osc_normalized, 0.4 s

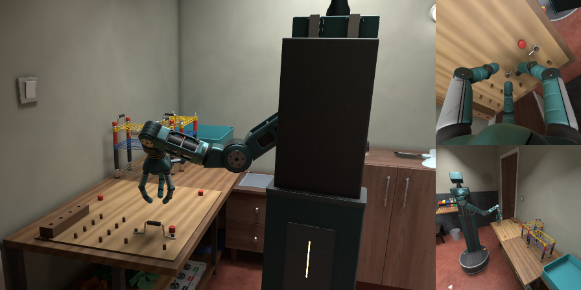R -18 517 123, -1 -1 -100, -95 -31 1, 39, tips 0 -28 152, 24 14 152, -24 14 153. Base. Camera -1037 -89 603, 90 35 -24, 37 -93 2

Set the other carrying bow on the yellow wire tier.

[-0.004, -0.002, 0.000, 0.000, 0.000, 0.000, 0.46, 0.000, 0.000, 0.000, 0.000, 0.000, 0.000, 0.000, 0.000, 0.000, -0.425, 0.022, -0.173]
